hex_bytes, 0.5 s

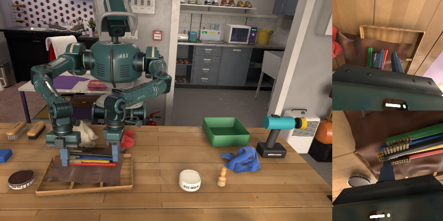R -352 569 701, 0 98 -17, 100 0 3, 0. L -161 539 713, 0 99 -12, 2 -12 -99, 21. Base. Camera 604, 2 43 90, 100 -6 0

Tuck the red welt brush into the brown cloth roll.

77A72E71C8137987FCFE6800800800800800800CE1800800800
